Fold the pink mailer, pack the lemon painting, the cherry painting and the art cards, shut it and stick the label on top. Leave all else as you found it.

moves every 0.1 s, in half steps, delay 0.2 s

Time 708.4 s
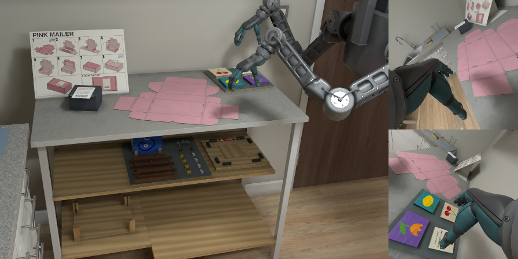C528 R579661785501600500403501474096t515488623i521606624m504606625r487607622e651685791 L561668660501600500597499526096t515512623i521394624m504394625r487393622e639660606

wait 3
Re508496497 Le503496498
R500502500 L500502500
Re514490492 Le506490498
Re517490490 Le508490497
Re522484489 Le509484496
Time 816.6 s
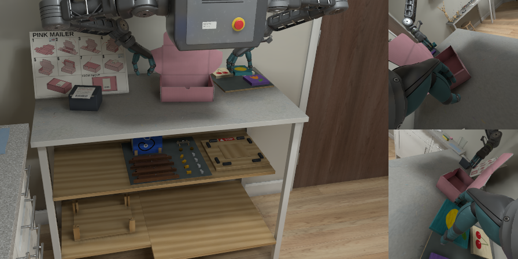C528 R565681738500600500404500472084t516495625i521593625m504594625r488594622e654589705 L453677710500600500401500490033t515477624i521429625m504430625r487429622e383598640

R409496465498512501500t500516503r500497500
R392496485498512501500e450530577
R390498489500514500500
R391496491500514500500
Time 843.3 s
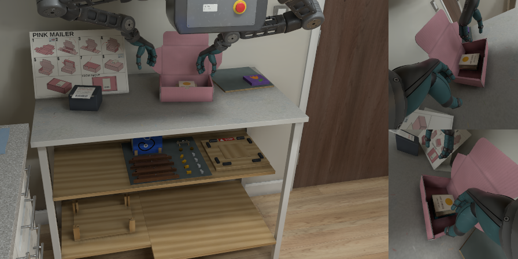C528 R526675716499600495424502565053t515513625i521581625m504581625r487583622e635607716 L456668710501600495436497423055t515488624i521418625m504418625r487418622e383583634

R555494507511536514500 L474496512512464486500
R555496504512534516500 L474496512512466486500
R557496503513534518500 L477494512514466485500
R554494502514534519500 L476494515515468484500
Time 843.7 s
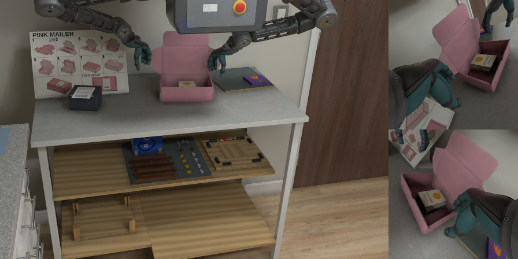C528 R537674718489599504443490582055t515512625i521582625m504582625r487583622e645602707 L452668713510599505457509410055t515488624i521418625m504418625r487418622e383581628

R554494502515532521500 L478492511517468483500
R552492504518530521500 L480494510520468483500
R551490505518530521500 L484492509520470483500
R546486506519530523500 L486492511521472482500
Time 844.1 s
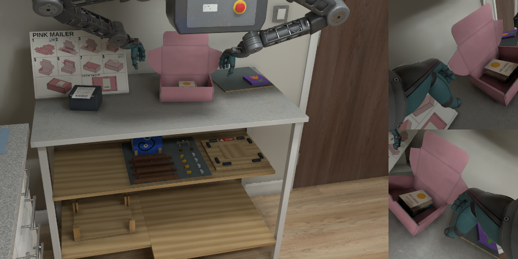C528 R548672719477596518465475590055t515512625i521582625m504582625r487582622e651596699 L448667716519596520480523405055t515488624i521418625m504418625r487418622e383579624

R542480509519528523500 L486490511521472482500
R537478510521528522500 L488492507523472481500
R532476513522528523500 L490492507524474482500
R526478515522526523500 L489494506526474481500
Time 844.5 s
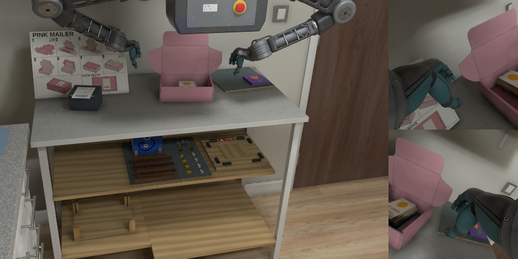C528 R556668721468588536489459591055t515512625i521582625m504582625r487582622e654594695 L445665718525589538502538408055t515488624i521418625m504418625r487418622e383580621

R521480519524524522500 L489494506526474481500
R517484523524524522500 L491494504526476481500
R510484540519520519500e487520510 L491492512524480482500
R502482556512514513500 L491492519522482486500
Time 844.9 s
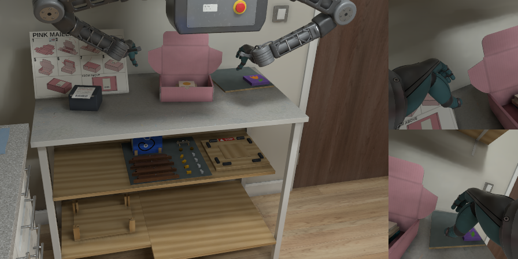C528 R561664725463575555512446583055t515512625i521582625m504582625r487582622e653597693 L443663720527577557523552418055t515488624i521418625m504418625r487418622e385585620

R498486548 L496494518514488492500
R499496518 L498498507
hold
hold
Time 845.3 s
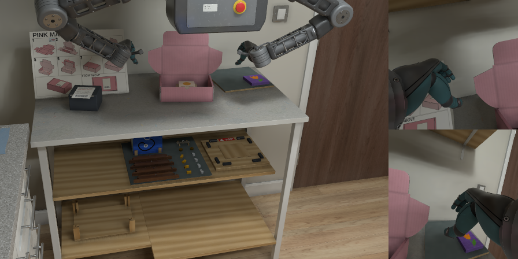C528 R561661733462570561520442579055t515512625i521582625m504582625r487582622e652598695 L442661723527569567534559426055t515488624i521418625m504418625r487418622e386590621

hold
R484498539 L504498539
R465496578 L505494578e508540531
R456492605503498500500 L506490602500498500500e514552542
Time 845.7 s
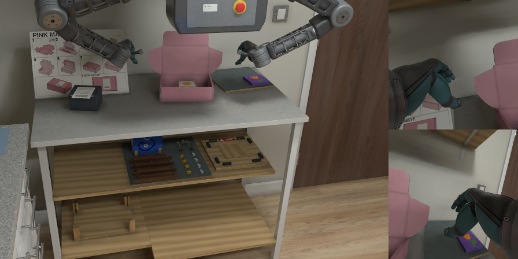C528 R560662735462570561520442579055t515512625i521582625m504582625r487582622e652598696 L442661725526569567534558426055t515488624i521418625m504418625r487418622e386591621

R456494592 L507492590e515548544
R456494565500498500500 L522496563
R452496533 L532498536
R460502502 L536502505
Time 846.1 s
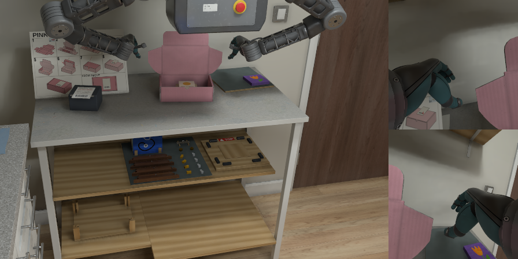C528 R551660754461569561520442579055t515512625i521582625m504582625r487582622e647603702 L444660743526569567534558426055t515488624i521418625m504418625r487418622e389601629

R470504487 L530504490
R481506471 L525506477
R485508459 L524508465
R481508447 L527506453
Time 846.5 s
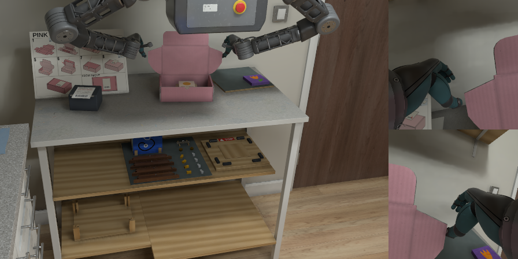C528 R545661752461569561520442579055t514512625i521582625m504582625r487582622e643608703 L450661742526570567534558426055t515488624i521418625m504418625r487418622e391605630

R472504441e481528494 L535506447
R461502444t505497500 L547504453t505503500
R455502456498498501500t508496500 L553502464498500497500t509505501
R459502478488494501500t508496500 L548502487488504494500t510505501
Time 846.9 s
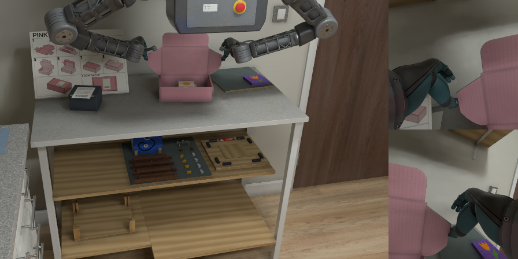C528 R540661742461570560519442579053t510514624i521582625m504582625r487582622e640613701 L456661733525570567534559426051t508485624i521418625m504418625r487418622e391605627

R466500498477490502500t506497500 L538500504478512491500t508504501
R468496511471486504500 L530496517473516490500t506503500
R471498511471484504500 L526496515473516490500
R478500511471484504500 L520498513472516489500t504501500
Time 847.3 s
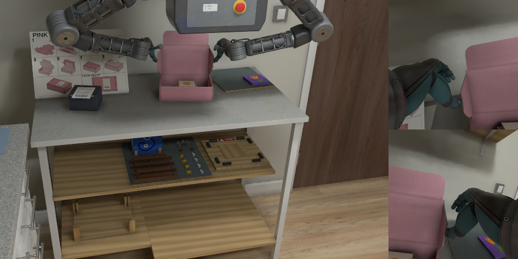C528 R533662739457576548514453587056t515511624i521582625m504582625r487582622e638614702 L464662732533576556531547418056t516490625i521418625m504418625r487418622e392606629

R487502510468484504500 L511502512470516490500t503499500
R492504509468484504500t504500501 L507504510470516490500
R493504508468484504500 L507504510470516490500
R493504508469486505500t503501501 L506506508470516490500t502498500
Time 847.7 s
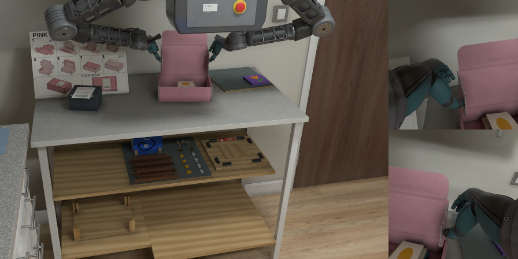C528 R529663740451583526504473596057t516510624i521582625m504582625r487582622e641608706 L468662733543583536524528407057t517490624i521418625m504418625r487418622e389602634

R493506508469486505500 L506504511470516490500t501498500
R490508507470484503500t502501500e508466524 L507506510470516490500
R490506507472484503500t502501500 L506506508471514491500
R494502505481490501500 L505504504481508494500t501498501
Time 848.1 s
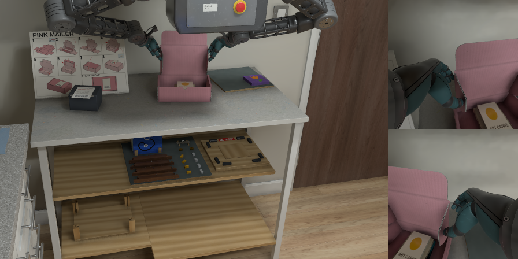C528 R527664740447585502494494600056t516511625i521582625m504582625r487582622e643602709 L469664734552585513514507401056t516489624i521418625m504418625r487418622e387596642

hold
Rt502501499 L502500499
L500500500500500500500t501500500
hold
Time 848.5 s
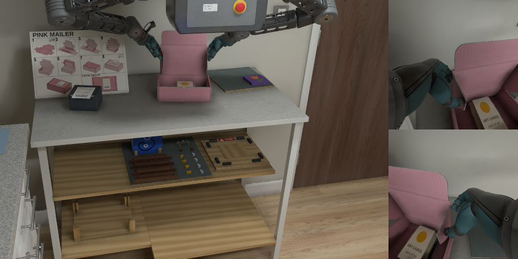C528 R527664740446584493489502599055t516512624i521582625m504582625r487582622e643599711 L470664734554584504510498400054t515487625i521418625m504418625r487418622e386594646

R500500500t501500500
L506498505497502500500
L518494514494506499500e503496530
L527492517494506499500e507502537
L533494511t502500499e509506533
L527500503e507510517
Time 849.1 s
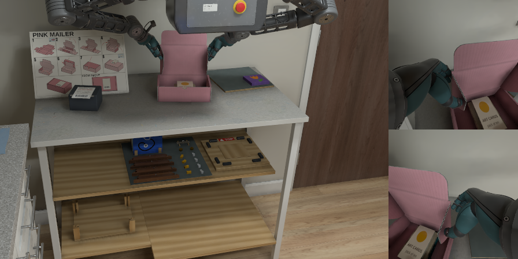C528 R527664740446584493489502599055t515512624i521582625m504582625r487582622e643599711 L472664736554584501507496400055t514488625i521418625m504418625r487418622e387594650

Le506508508
Lt502501500
Rt502501501 L500500500
Lt501500501i500505501m500505500r500505500
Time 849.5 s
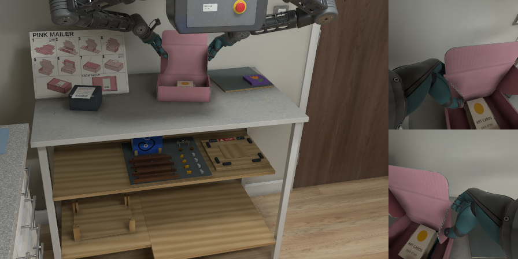C528 R527664740447584493489502599055t515512624i521582625m504582625r487582622e643599711 L476663737554584500506495400055t515488624i521418625m504418625r487418622e388595652

hold
Li500505500m500505500r500505500
Lt501500500i500506500m500505500r500505500
Li500506500m500505500r500505500
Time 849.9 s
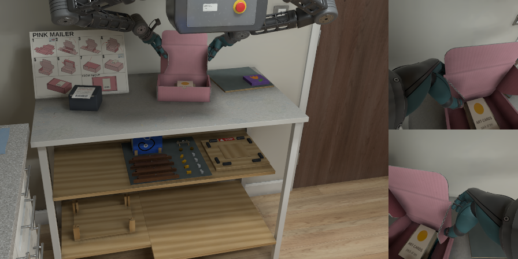C528 R527664740446584493489502599055t515512625i521582625m504582625r487582622e643599711 L476663737555584500506495400051t514488624i521423626m504423625r487422622e388595652

Li500505500m500505500r500505500
Rt502501499 Li500506500m500505500r500505500
Li500506500m500505500r500505500
Li500506500m500505500r500505500
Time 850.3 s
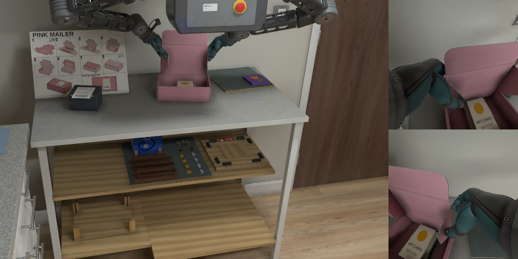C528 R527664740446584493489502599055t515512625i521582625m504582625r487582622e643599711 L476663737555584500507495400045t514489624i521429626m504429625r487428622e388595652

Li500501500m500505500r500506500
Lt501492500i500504499m500500499r500507500
Lt502482499i500508498m500501499r500502499
Lt502474496i500513496m500503498r501504499
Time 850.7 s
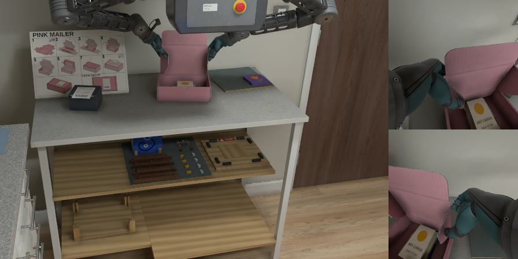C528 R527664740447584493489502599055t515512624i521582625m504582625r487582622e643599711 L476663737554584500507495400042t514490624i521433626m504433626r487434622e388595652

Lt502477496i500512496m500505499r501505498
R484498499498502501500t501501501 Lt502482495i499516495m500509498r500503499
R462494499493506500500 Lt501492498m500507499
R446492498493508500500 Lt500498500i500510498
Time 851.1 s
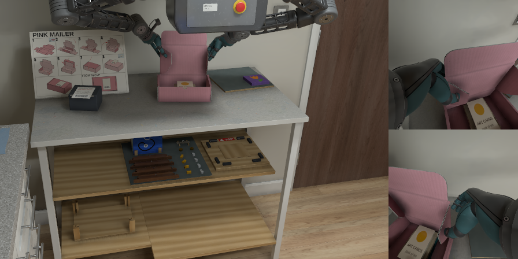C528 R527664740447584493490502599055t515512624i521582625m504582625r487582622e642600711 L476663737554584500507495400016t515470622i521441624m504437624r488439621e388595652

R452494498 Lt499501501i500503500m500501501
R469498498t504502500 Lt499498500i500502500
R486500501 Lt501493498i500503499m500501500
Rt504501500 Lt502491497i500505498
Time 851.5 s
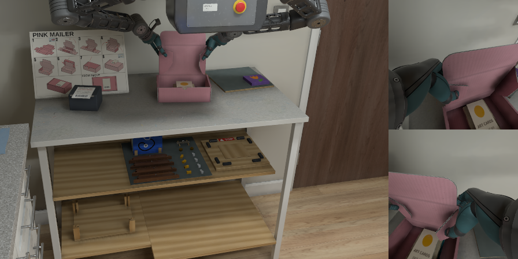C528 R518663740446584492493505600055t513512625i521582625m504582625r487582622e635606715 L476663737554584500507495400009t514469623i520448623m504442623r487439620e388595652

Lt502490497i500506497m500502499
Rt501500500i500495500m500495500r500495500 Lt502488497i499511497m500506499
Lt501495499i500507498m500504500
Ri500495500m500495500r500495500 Lt500501501i500505500m500501501r500499501
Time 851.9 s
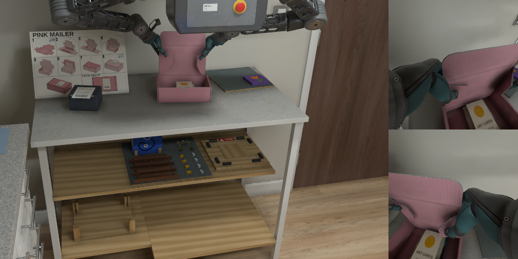C528 R517663740446584492493505600054t515512625i521582625m504582625r487582622e635607715 L476663737555584500507495400005t514466622i520448623m504444623r487439620e388595652

Rt501500500i500495500m500495500r500495500 Lt501497500i500506498m500500501
Ri500495500m500495500r500495500 Lt501494499
Ri500495500m500495500r500495500 Lt501490497i500507497m500502499r500502500
Ri500495500m500495500r500495500 Lt502488496i500508497
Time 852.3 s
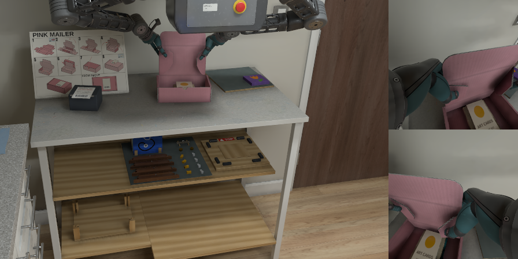C528 R517663740446584492493505600048t514511624i521575625m504575625r488576622e635607715 L476663737555584500507495400005t514468623i520450624m504447624r487438621e388595652

Ri500495500m500495500r500495500 Lt502487496i500509496m500502499r500502499
Ri500495500m500495500r500495500 Lt502486495i499510495m500502499r500502499
Ri500495500m500495500r500495500 Lt502484495i498513495m501505499
Ri500495500m500495500r500495500
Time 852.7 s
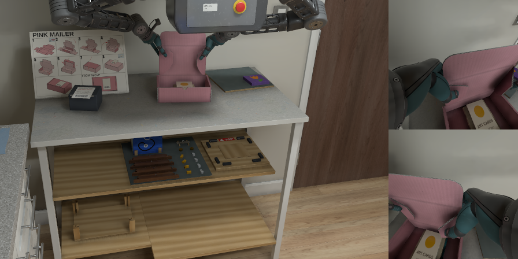C528 R517663740446584492493505600042t514511624i521569625m504569625r488569622e635607715 L476663737555584500507495400003t514467623i521449624m504448623r487440621e388595652

Ri500495500m500495500r500495500 Lt501491498i500510497m500503500r500500501
Ri500495500m500495500r500495500 Lt502488497i501511496m500503499
Ri500494500m500495500r500495500 Lt502485495i501512495m500504498r500501500
Ri500494500m500495500r500495500 Lt502482494r500502499
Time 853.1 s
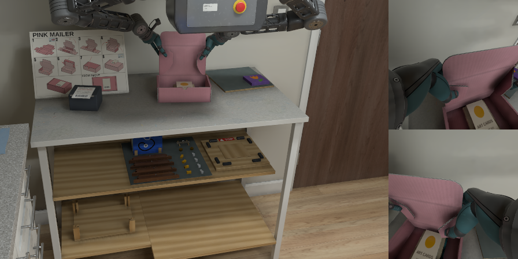C528 R517663740446584492493505600036t513511624i521563626m504563625r488563622e635607715 L476663737555584500507495400003t514468623i520450625m504449624r487441621e388595652

Ri500494500m500495500r500495500
Ri500494500m500495500r500494500 Lt502480493i498514494m500506497
Ri500494500m500495500r500497500
Rm500494500r500500499
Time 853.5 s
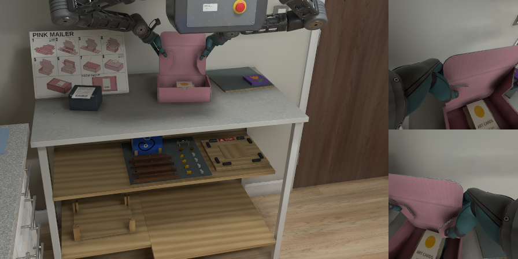C528 R517663740446584492493505600030t513511624i521556626m504557626r487557622e635607715 L476663737555584500507495400002t514467623i522451625m504450624r487442620e388595652

Rt502515499i499495498m500499499r500498499 Li494512495m500505498
Rt503524497i499492496m500498498
Rt503530494i499489494m500496496r500498499
Rt501514497i499492496m500498498r500499500
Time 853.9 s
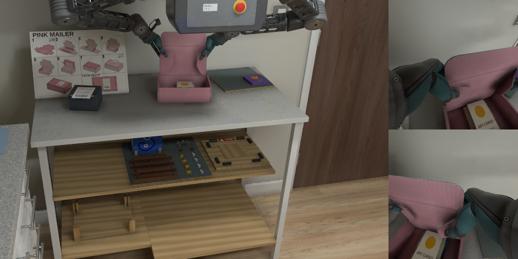C528 R517663740446584492493505600022t514515624i521551625m504553625r487555621e635607715 L476663737555584500507495400002t516469624i526453625m504451624r487442620e388595652

Rt499503500i499493498m500497500
Rt498502500i499492498m500497501
Rt498502500i500494498 Lt501477492i493512494m501505497
Rt499506499i500493497m500496500
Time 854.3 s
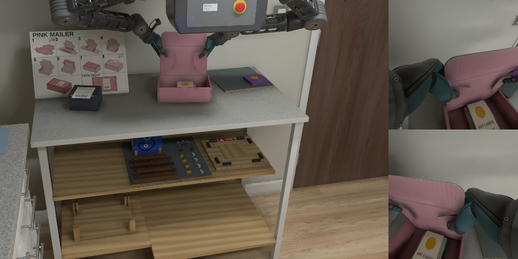C528 R517663740446584492493505600006t515527623i520547624m504549623r487553621e635607715 L476663737555584500507495400002t516469624i526453625m503451624r487442620e388595652

Rt499507499m500496500
Rt499509499i500497499
Rt499510499i500497499
Rt499513497i499496498m501497498r500499500 Li493514494m501506497
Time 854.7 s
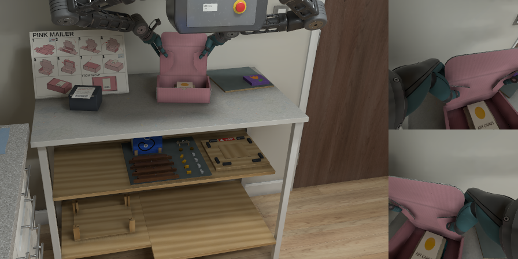C528 R517663740446584492493505600004t515525624i520543623m504545624r487553621e635607715 L476663737555584500507495400002t516469624i526453625m504451624r487443620e388595652

R500500497503500500500t499515496i499493497m501496498 L500500497502500499500
R501502482514500499500i499492496m501495497 L500502480516500501500t501481494i494513494m501505497
R503502463528500501500t499515496i499491496m500494497r500498499 L500504460528500501500t502479493m500506497
R502504452538500501500 L502508449538500501500t502478492
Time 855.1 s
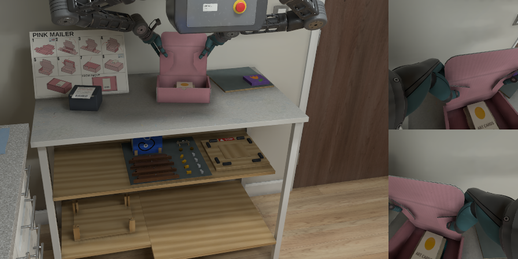C528 R517663740446584494493504600003t515527624i521545624m505546625r487552621e635608714 L476663737555584501507496400002t515468624i523452625m505451624r487443620e388596650

R502506456541500502500t499517495m500493496e499532468 L501510454541500502500
R502508459538500501500t499520494i499489495m501492495 L501512457540502503500m501507496
R503512460537498503500 L500514460537502503500
R503512463534498502500 L501516464534500502500
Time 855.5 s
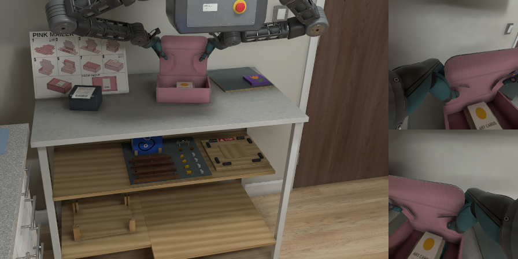C528 R517664732445582515494478597002t514528624i520545624m503546625r487550620e635614708 L477664729554581522507522403002t515468624i523452625m504451624r487443620e389602635

R503514468533500501500i500488494m499492495 L502518469533500501500e534540425
R503514473530500500500 L501518472530500500500
R501516474528500501500 L500520473528500501500
R502518476528500501500t499521493i499490495 L499524476527498503500e531526455
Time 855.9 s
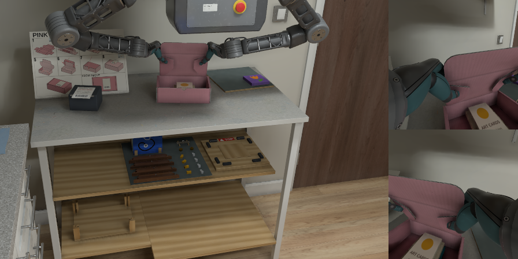C528 R517665727444576533494456590002t514528624i520545624m505545624r487550620e633619702 L477665723553575541506544411002t516468624i523452625m505451624r487443620e395609620

R502516479526500501500t499515496i499494497m502494497 L499522478524498502500t501485495i497510495m500505497e512510486
R502510489t500504499i500498499m501498499 L499514488516500501500t500496499i499503499m500502499e500502503
Rt501498500i502501500m500501500r500501500 Lt500502500i501499500m500499500r500499500
R500502500t500496500i500502501m499503500r500504500 Lt500504500i501497501m500497500r500496500
